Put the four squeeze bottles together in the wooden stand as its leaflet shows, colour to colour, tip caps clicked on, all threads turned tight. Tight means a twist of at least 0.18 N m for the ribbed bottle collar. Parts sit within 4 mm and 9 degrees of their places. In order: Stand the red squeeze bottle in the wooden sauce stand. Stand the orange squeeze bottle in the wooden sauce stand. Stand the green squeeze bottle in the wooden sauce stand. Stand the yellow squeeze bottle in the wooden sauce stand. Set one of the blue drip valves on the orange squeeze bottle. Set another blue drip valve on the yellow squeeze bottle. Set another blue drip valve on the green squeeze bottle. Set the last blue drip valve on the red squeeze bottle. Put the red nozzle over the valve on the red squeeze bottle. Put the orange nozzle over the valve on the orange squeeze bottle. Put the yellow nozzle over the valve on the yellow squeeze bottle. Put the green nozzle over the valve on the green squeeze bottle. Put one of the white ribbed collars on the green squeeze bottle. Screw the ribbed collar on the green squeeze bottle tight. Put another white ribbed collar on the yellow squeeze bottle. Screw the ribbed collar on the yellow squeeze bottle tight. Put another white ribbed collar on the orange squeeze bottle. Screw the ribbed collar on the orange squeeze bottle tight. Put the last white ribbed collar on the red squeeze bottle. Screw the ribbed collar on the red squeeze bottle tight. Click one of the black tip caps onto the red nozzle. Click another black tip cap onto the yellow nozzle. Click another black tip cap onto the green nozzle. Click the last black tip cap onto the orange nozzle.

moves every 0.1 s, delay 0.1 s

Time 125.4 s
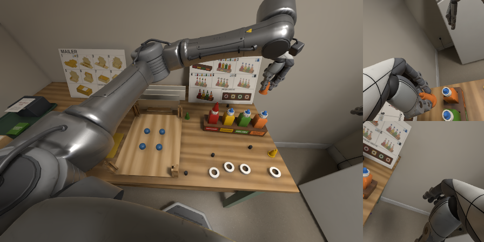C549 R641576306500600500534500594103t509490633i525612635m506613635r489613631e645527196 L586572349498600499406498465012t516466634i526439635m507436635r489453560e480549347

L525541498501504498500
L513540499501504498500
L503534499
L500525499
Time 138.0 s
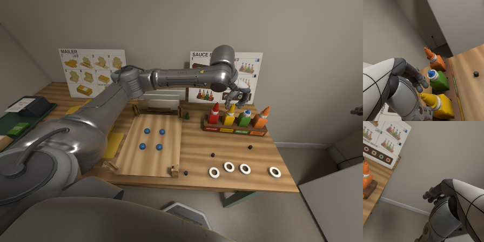C549 R641575305500600500534500594103t509490633i525612635m506613635r489613631e645527196 L559597354500600500404500474041t514479634i526421635m507422635r489456570e448567352

L495469500500506500500r500501502
L490462501500511500500t500498500
L484464504500515500500
L477473507500517500500
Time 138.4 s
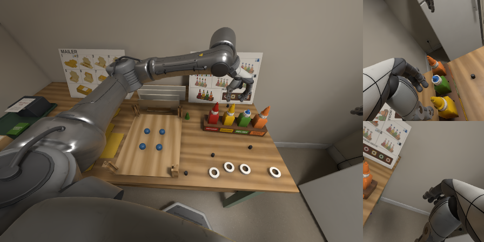C549 R641575305500600500534500594103t509490633i525612635m506613635r489613631e645527196 L555584355500600500401500487040t514477634i526421636m507422635r489457571e445558353

L471484509500517500500
L468494510499518500500
L467501510499518500500
L467506510499519500500
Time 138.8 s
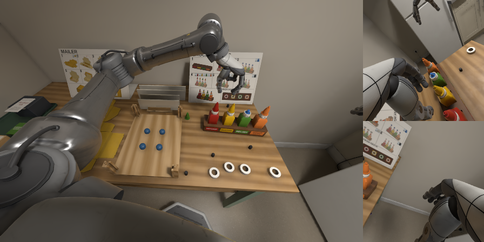C549 R641575306500600500534500594103t509490633i525612635m506613635r489613631e645527196 L544580359500600500401500513039t514477634i526421636m507422635r489457571e436556352

L469509510500519500500
L470511509500519501500
L470512509500519501500
L470513509499519501500
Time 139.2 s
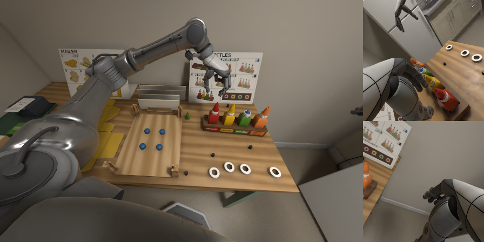C549 R641575305500600500534500594103t509490633i525612635m506613635r489613631e645527195 L532585363500600501408500539039t514477634i526421636m507422635r489457571e429560351

L471513508499519500500
L472514508500519501500
L473516508500519501500
L474519508500519501500
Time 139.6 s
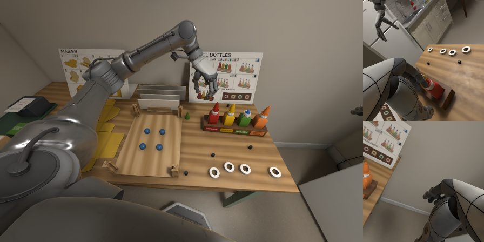C549 R641575305500600500534500594103t509490633i525612635m506613635r489613631e646527195 L521590366501600500422500563039t514477634i526421636m507422635r489457571e427563350

L475522507500519501500
L476525507500519501500
L478529506499519501500
L481533505500519501500
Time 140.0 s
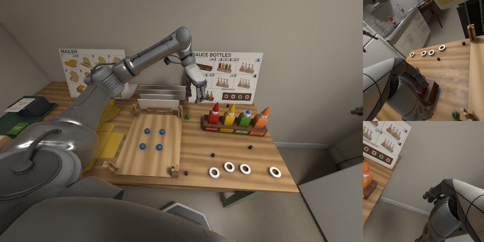C549 R641575305500600500534500594103t509490633i525612635m506613635r489613631e646527195 L512600370501600500442500581039t514477634i526421636m507422635r489457571e426568350

L485537503500518501500e508513499
L490537502500516501500
L494533501500512501500
L497527500500507500500
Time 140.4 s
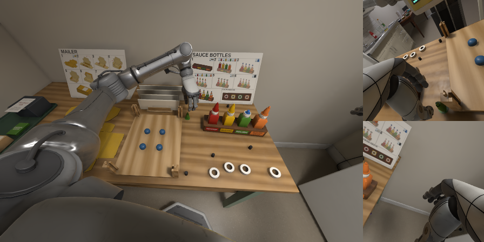C549 R641576305500600500534500594103t509490633i525612635m506613635r489613631e645527195 L507617371500600499463501593039t514477634i526421636m507422635r489457571e429574349

L498517499501503500500
L499508499
hold
hold
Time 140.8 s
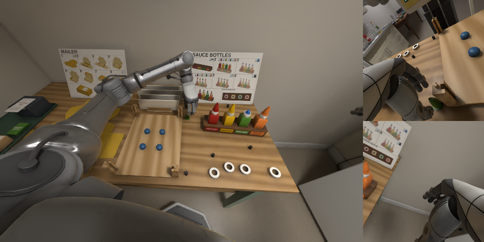C549 R641576305500600500534500594103t509490633i525612635m506613635r489613631e645527195 L507620371500600500464500593039t514477634i526421636m507422635r489457571e430576349

hold
L499510499t500498500i500503500m500503500
L498520500t501496500i500505500m500505500
L498523500i500505500
L499518500t501497500i500505500m500505500
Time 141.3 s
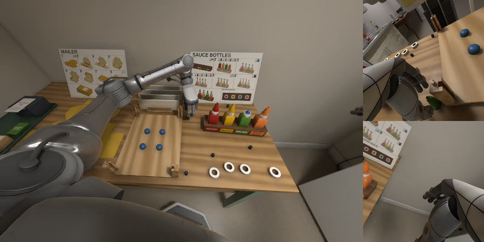C549 R641576305500600500534500594103t509490633i525612635m506613635r489613631e645527195 L507627371500600500464500593032t515474634i526425636m507426635r489457571e430580348

L499510499t500497500i500505500m500505500
L499503499i500505500m500505500
Lt500497500i500506500m500505500
Lt500497500i500506500m500505500
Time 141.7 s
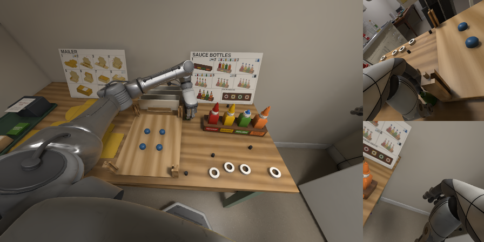C549 R641576305500600500534500594103t509490633i525612635m506613635r489613631e645527195 L507630371500600500464500593023t515471634i526432636m507432635r489457571e431581347

L499499499t501497500i500506500m500505500
Lt501496500i500506500m500505500
Li500506500m500505500
Lt500501500i500506499m500505500
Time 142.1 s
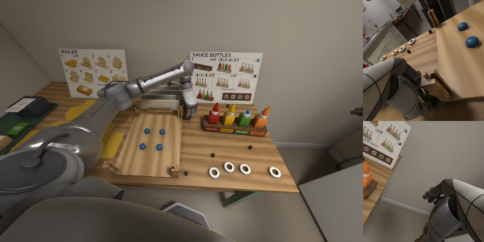C549 R641576305500600500534500594103t509490633i525612635m506613635r489613631e645527195 L507630371500600500464500593014t515468634i526438636m507438636r489457571e431581347

Lt500497499i499502499m500501499
Lt501491498i499502498m499502498r500500498
Lt502485497i499503499m499502498r500500497
Lt501488497i499504498m500504498r500500497
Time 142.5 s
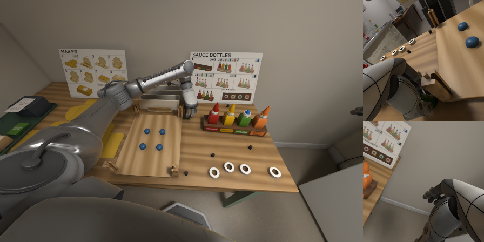C549 R641576305500600500534500594103t509490633i525612635m506613635r489613631e645527195 L507630371500600500464500593012t516467634i526439635m506438635r489456569e431581347

L499497499t501489497i499507498m500506498r500500497
L499485499500499500500t501490497r500500497
L499470499500498500500t501490498r500500497
L499455499500494500500t501489498r500500497e495477505
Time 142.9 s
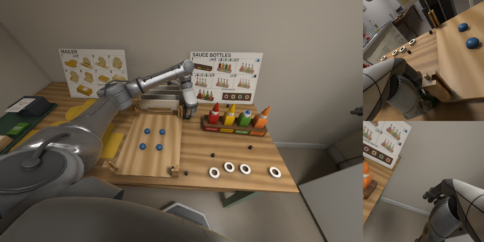C549 R641576305500600500534500594103t509490633i525612635m506613635r489613631e645527195 L507626371500600500463500593011t516467634i526439636m507439635r490456566e430579348

L500446499500490500500t501489497r500499497e493473505
L505442498500486500500t501488497r500499497e495472505
L512444495499485500500t501489497e501474505
L523449492499484500500t501489497r500499498
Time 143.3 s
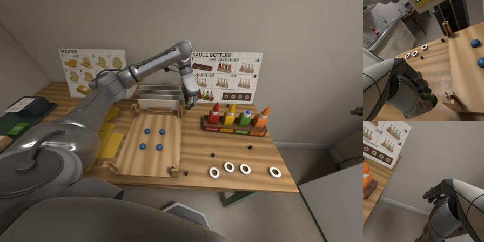C549 R641575305500600500534500594103t509490633i525612635m506613635r489613631e646527195 L509604371500600501449499586011t516467634i526440636m507439635r489456562e427567350

L533455490500483499500t501489497
L542465487500482499500t501489497r499499499
L547473485500481499500t501489497r499499499
L551481484500481499500t501489497
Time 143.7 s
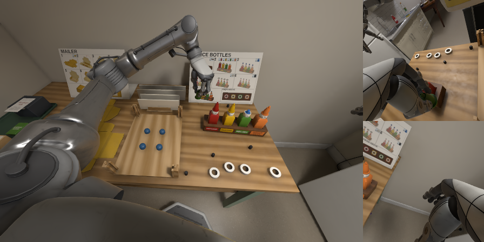C549 R641575305500600500534500594103t509490633i525612635m506613635r489613631e645527195 L527586365499600500427499569011t516467634i526440636m507439635r489454560e435560352

L553485484500481499500t501489497e530489503
L553487483500481499500t500489497
L554488483501481499500t500489497
L554490483501482499500t500489497
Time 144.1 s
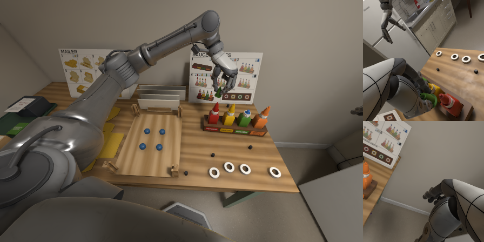C549 R641576305500600500534500594103t509490633i525612635m506613635r489613631e645527195 L549580359499600500411499546011t516467634i526440636m507439635r488454560e448555353

L554492483501483499500t500489497
L552500484501485498500t500489497
L548510485501486498500t500489497
L536522489501488499500t500489497
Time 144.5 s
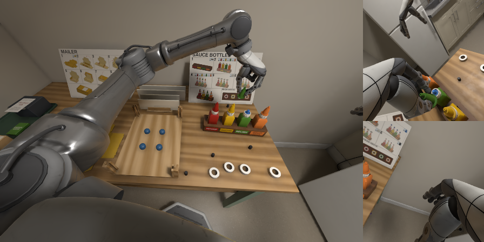C549 R641576305500600500534500594103t509490633i525612635m506613635r489613631e645527196 L571580352499600499403499525011t516467634i526440636m507439635r488454560e464553351

L522530493501491499500t500489497e514515496
L509531496501495499500t500489497e505517498
L501525498501497499500t500489497m500505498e500516499
L498515500t500489497e499512499
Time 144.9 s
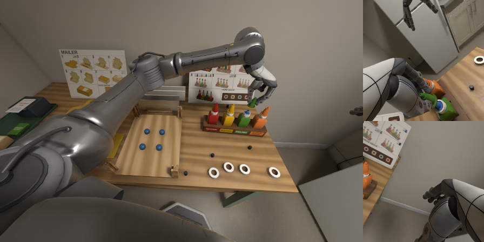C549 R641575305500600500534500594103t509490633i525612635m506613635r489613631e645527196 L577591350499600500401499516011t516467634i526440636m507439635r488454560e467558350

Lt500489497e501504499
L499500499t500489497
Lt500489497
Lt500489497
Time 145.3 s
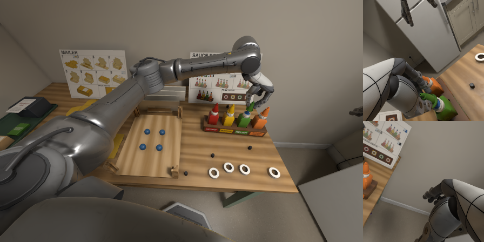C549 R641577305500600500534500594103t509490633i525612635m506613635r489613631e645527196 L578594351500600500401500516011t516467634i526440636m507439635r488454560e467560350

Lt500489497
L498500499t500489497
L498503500t500489497
L498507500t500489497
L498509499t500489497
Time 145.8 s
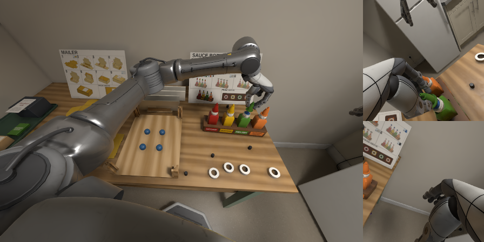C549 R641576305500600500534500594103t509490633i525612635m506613635r489613631e645527196 L577595351500600500401500516011t516467634i526440636m507439635r488454560e467561350

L499510499t500489497
L499510499t500488497
L498508499t500488497i498506498
L498503499t500489497
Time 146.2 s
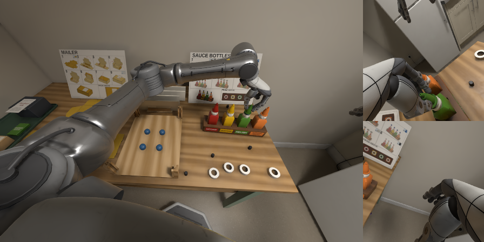C549 R641576305500600500534500594103t509490633i525612635m506613635r489613631e645527196 L577599351500600500401499516011t516467634i526439636m507439636r488454560e466564350

Lt500489497
Lt500489497
Lt500488497
Lt500488497
Lt500491497i499505498m500504498
Lt500497499i500502499m500501499
L499498499t500501500i500499500m500499500
hold
